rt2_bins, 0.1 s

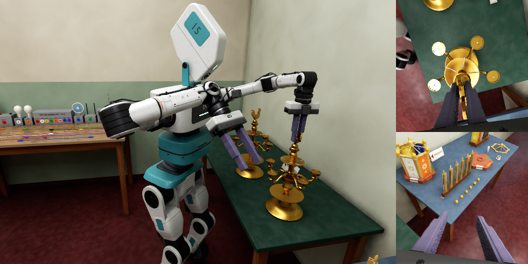R 475 -264 426, 69 -16 -71, -23 -97 0, 59. L 525 161 380, 0 0 -100, 78 62 0, 13. Base. Camera 681 -860 741, -52 78 -34, 83 56 2

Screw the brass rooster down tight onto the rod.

0 128 128 128 128 128 128 138 128 128 128 128 128 121 255 128 128 128
